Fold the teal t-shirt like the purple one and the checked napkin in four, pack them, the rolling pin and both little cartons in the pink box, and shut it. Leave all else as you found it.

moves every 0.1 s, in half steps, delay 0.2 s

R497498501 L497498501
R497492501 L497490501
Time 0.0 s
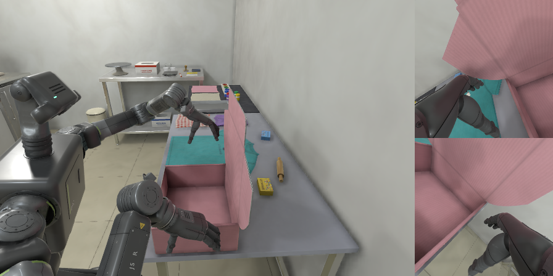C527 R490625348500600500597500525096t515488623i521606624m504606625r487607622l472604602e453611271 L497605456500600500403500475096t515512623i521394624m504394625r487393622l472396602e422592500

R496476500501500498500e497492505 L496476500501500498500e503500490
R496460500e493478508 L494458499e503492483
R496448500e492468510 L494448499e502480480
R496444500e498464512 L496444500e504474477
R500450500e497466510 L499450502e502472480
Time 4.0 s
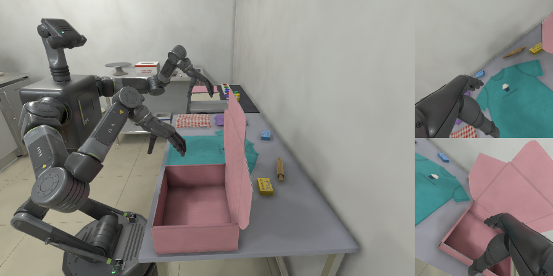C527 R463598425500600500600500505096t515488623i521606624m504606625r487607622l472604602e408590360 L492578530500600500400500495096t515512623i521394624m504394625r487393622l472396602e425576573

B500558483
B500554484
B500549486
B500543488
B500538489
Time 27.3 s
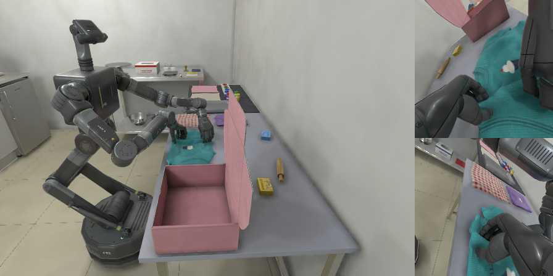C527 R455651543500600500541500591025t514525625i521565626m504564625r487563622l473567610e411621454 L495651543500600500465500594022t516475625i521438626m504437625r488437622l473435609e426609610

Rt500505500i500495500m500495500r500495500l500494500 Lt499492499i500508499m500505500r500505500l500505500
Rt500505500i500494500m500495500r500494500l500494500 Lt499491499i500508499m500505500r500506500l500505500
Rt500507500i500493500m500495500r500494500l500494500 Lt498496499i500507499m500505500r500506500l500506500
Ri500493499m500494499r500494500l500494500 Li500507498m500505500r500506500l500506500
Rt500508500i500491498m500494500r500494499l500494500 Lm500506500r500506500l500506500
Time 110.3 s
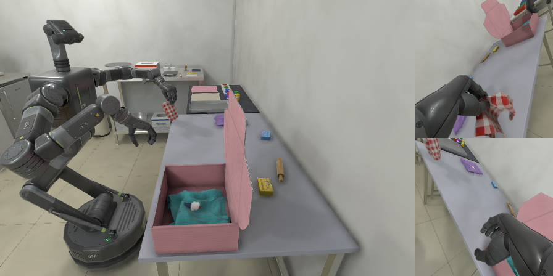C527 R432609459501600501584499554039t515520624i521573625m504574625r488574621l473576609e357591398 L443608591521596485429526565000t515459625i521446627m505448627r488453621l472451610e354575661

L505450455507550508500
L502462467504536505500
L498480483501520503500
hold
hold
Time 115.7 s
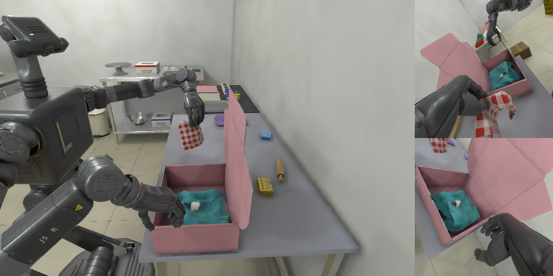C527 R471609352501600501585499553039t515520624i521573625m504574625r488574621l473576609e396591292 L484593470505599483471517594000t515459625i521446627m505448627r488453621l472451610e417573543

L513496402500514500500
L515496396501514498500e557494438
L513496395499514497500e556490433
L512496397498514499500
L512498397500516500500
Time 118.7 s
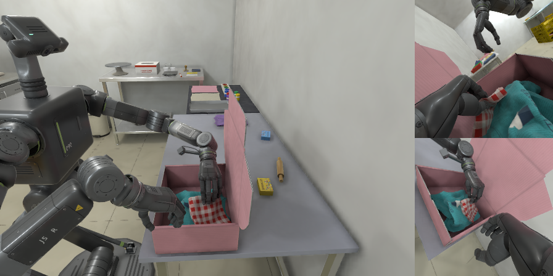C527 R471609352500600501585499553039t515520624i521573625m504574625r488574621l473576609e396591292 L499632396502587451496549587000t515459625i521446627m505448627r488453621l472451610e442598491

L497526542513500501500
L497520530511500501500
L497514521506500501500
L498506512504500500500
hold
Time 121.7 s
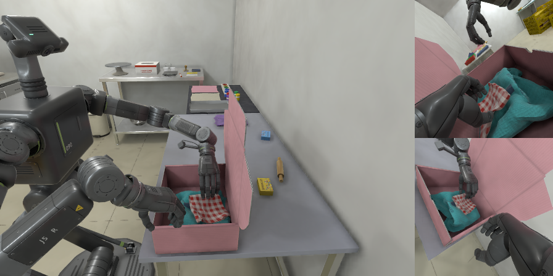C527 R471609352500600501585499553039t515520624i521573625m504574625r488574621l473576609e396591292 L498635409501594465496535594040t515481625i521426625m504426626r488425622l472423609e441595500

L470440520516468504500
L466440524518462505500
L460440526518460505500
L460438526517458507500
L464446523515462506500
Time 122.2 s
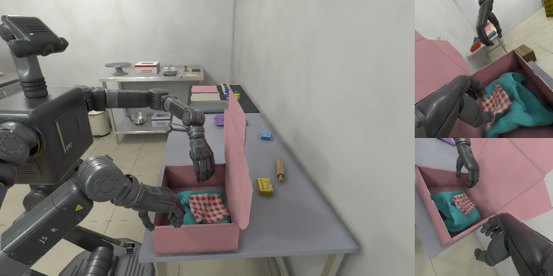C527 R471609352500600501585499553039t515520624i521573625m504574625r488574621l473576609e396591292 L491619415505598481471520594040t515481625i521426625m504426626r488425622l472423609e442578511

L473456519511470504500
L482472513507480504500e495462504
Le499476497
hold
hold
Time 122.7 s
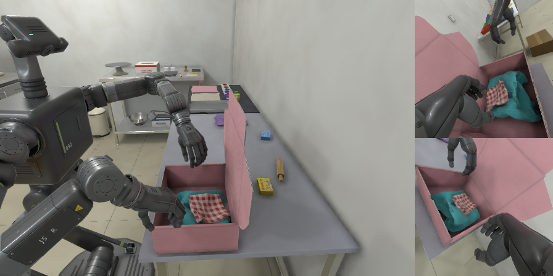C527 R471609352500600501585499553039t515520624i521573625m504574625r488574621l473576609e396591292 L484608420505600492447509584040t515481625i521426625m504426626r488425622l472423609e439560517

hold
L496498528500492500500t500505500i500495500m500495500r500495500l501495500
L497496555500484500500t500511500i500489500m500489500r500489500l501491501
L495496582499476502500t500515500i500485500m500485500r500485500l500485499
L494498597501472503500t500515500i500485500m500485500r500485500l500487497
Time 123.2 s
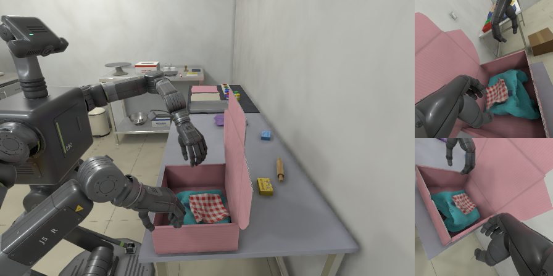C527 R471609352500600501585499553039t515520624i521573625m504574625r488574621l473576609e396591292 L484608424505600493443509582045t515483625i521423625m504423626r488423622l473420609e438558518

L494498605501470503500
L495498603501470503500i500496500l500497499e444498563
Re500500500 L495498603501470503500e440496558
L494498602501470503500e438500554
L494496605502470501500e439502548
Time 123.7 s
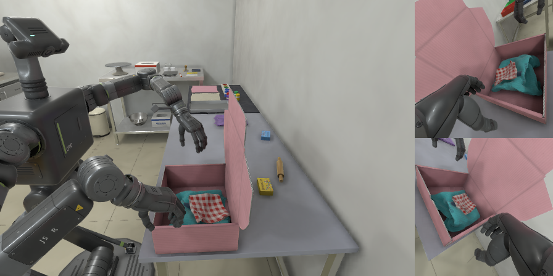C527 R471610352500600501585499553039t515520624i521573625m504574625r488574621l473576609e396592292 L483608450505600494424507564080t515500625i521406625m504406626r488405622l473406608e426559536

L493502604503470504500e438504546
L495500603503468504500
L496494601502468501500
L494504602501470503500
L497498604501470503500
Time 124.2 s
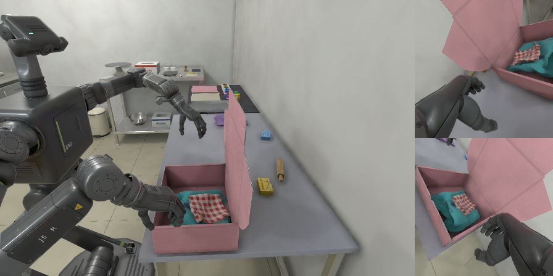C527 R471609352501600501585499553039t515520624i521573625m504574625r488574621l473576609e396591292 L483608478504600496408505539080t515501625i521406625m504406626r488405622l472404607e409559549

L497500604501470503500
L495506603502470501500
L495514600503468502500
L496522598503468504500
L497530597501470503500
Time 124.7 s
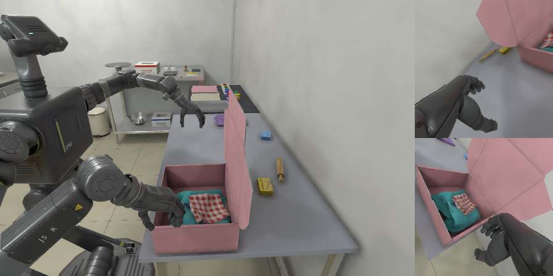C527 R471609352501600501585499553039t515520624i521573625m504574625r488574621l473576609e396591292 L481609505503600498401503512080t515501625i521406625m504406626r488405622l472404607e393562556

L498534598501470503500
L497534597501470503500
L497532592502470501500
L498526574502476501500
L498520554502482501500
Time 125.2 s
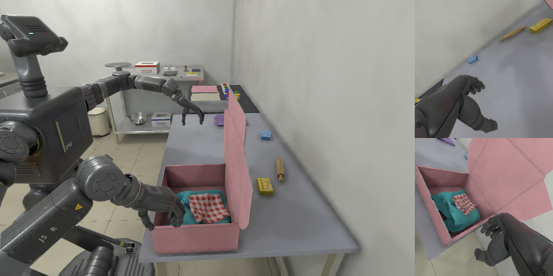C527 R471609352501600501585499553039t515520624i521573625m504574625r488574621l473576609e396591292 L481618532501600499401500483080t515501625i521406625m504406626r488405622l472404607e384565559

L499510527502490501500
hold
hold
hold
hold
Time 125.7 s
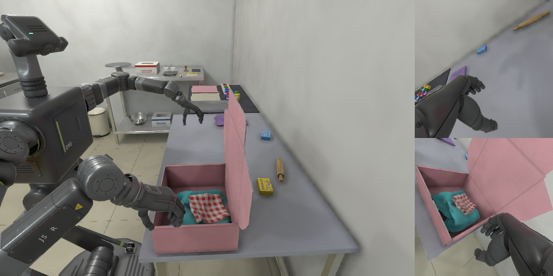C527 R471609352501600501585499553039t515520624i521573625m504574625r488574621l473576609e396591292 L480622542500600500404500472080t515501625i521406625m504406626r488405622l472404607e381566559

hold
L501498498
hold
L501498498
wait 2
B500500499
B503503492
B508508480
B513514465
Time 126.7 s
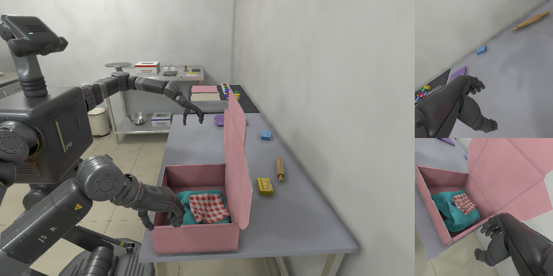C527 R471609352501600501585499553039t515520624i521573625m504574625r488574621l473576609e396591292 L481622541500600500404500473080t515501625i521406625m504406626r488405622l472404607e382566559

B518520452
B523524441
B526526434
B528528429
B528529427
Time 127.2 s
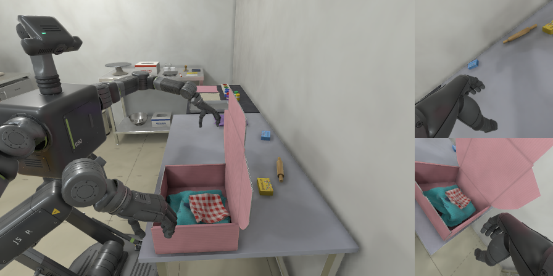C527 R466609345501600501593499538039t515520624i521573625m504574625r488574621l473576609e385591297 L508621530500600500401500489080t515501625i521406625m504406626r488405622l472404607e409566563

B527528429
B526526433
B523523440
B519519451
B514514463
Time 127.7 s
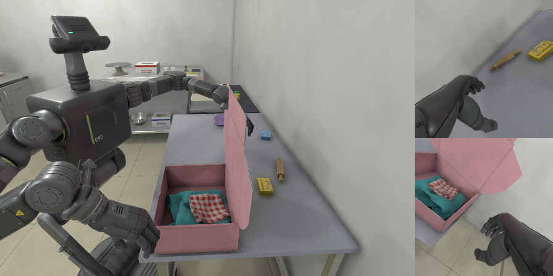C527 R458609335501600500599499512039t515520624i521573625m504574625r488574621l473576609e366591311 L546622503500600500401500515080t515501625i521406625m504406626r488405622l472404607e460566561

B509509477
hold
hold
hold
hold
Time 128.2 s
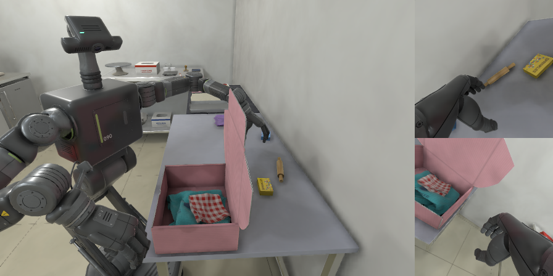C527 R455609332501600500600499503039t515520624i521573625m504574625r488574621l473576609e359591318 L558622490500600500403500525080t515501625i521406625m504406626r488405622l472404607e482566555

hold
hold
hold
hold
L502498497
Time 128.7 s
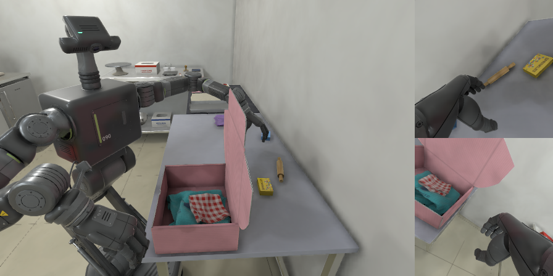C527 R454609332501600500600499503039t515520624i521573625m504574625r488574621l473576609e359591318 L558622490500600500403500525080t515501625i521406625m504406626r488405622l472404607e481566555

L518502487
L537506475
L558508461
L570510452
L575514448
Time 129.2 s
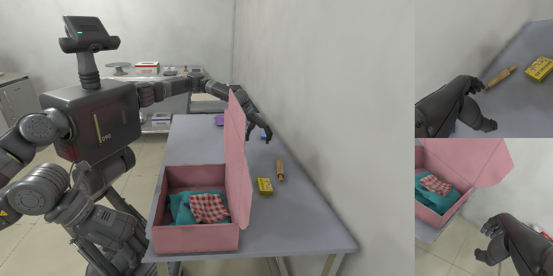C527 R454609332501600500600499503039t515520624i521573625m504574625r488574621l473576609e359591318 L563623487500600500403500525080t515501625i521406625m504406626r488405622l472404607e485567552

L574520450
L569528454e549508424
L565536458e542512425
L551536466e531516437
L533530477
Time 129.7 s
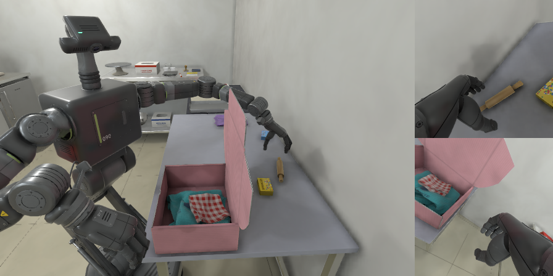C527 R455609332501600500600499503039t515520624i521573625m504574625r488574621l473576609e359591318 L583629473499600500403499525080t515501625i521406625m504406626r488405622l472404607e500569533

L518514489
hold
hold
hold
hold
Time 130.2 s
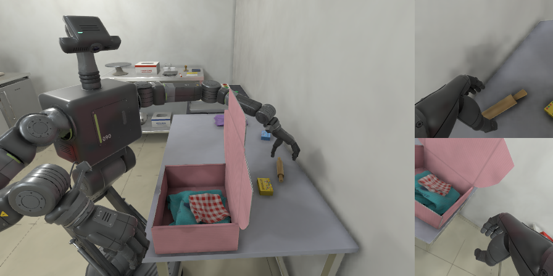C527 R455609332501600500600499503039t515520624i521573625m504574625r488574621l473576609e359591318 L590634469500600500403500525080t515501625i521406625m504406626r488405622l472404607e505572523

hold
L499498502
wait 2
L498518503t500496500i500505500m500504500r500505500l500504502
L498538503
L499550502i500505500m500505500r500505500l500504502
L500548500t500497500i500505500m500505500r500505500l500505501
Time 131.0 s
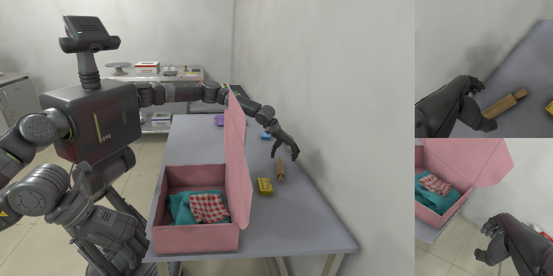C527 R454609332501600500600499503039t515520624i521573625m504574625r488574621l473576609e359591318 L590637470500600500403500525075t515499625i521409625m504408626r488408622l472407608e504572523

L499546502t500497500i500505500m500505500r500505500l500506501
L499538502t500497500i500505500m500505500r500505500l500503500
L499528502t500497500i500505500m500505500r500505500l500499499
L498520499t500497500i500505500m500505500r500505500l499497498
L498508499t500497500i500505500m500505500r500505500l499497498
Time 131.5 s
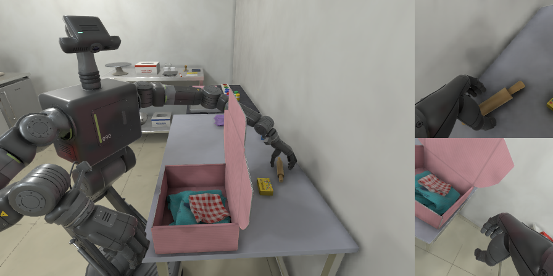C527 R455609332501600500600499503039t515520624i521573625m504574625r488574621l473576609e359591318 L590649470500600500403500525063t515494625i521417625m504415626r488416622l473417611e505578520

L497502501t500496500i500505500m500506500r499505500l499497498
Lt500496500i500505500m500506500r499505500l499496498
Lt500496500i500505500m500506500r500505500l499492498
Lt500496500i500505500m500506500r500505500
Lt500495500i500505500m500506500r500505500
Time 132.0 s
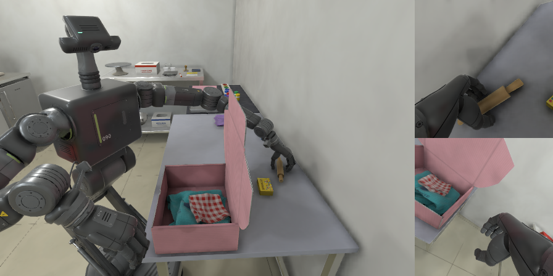C527 R455609332501600500600499503039t515520624i521573625m504574625r488574621l473576609e359591318 L590652470500600500403500525050t515489625i521425625m504424626r487424622l473417611e505580519

Lt500495500i500505500m500506500r500505500
Lt500495500i500505500m500506500r500505500
Lt500495500i500505500m500506500r500505500
Lt499495500i500505500m500506500r500505500
Lt499495500i500505500m500506500r500505500
